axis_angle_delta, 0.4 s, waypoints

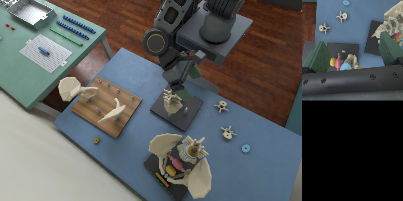R 164 -415 409, 74 8 -66, 24 -96 16, 92. Base. Camera 247 -677 868, -31 27 -91, 77 63 -7

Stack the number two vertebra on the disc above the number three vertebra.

position: 12.4 2.1 -7.8; rotation: -0.39 0.79 0.47 4.6
base: 0.0 0.0 0.0
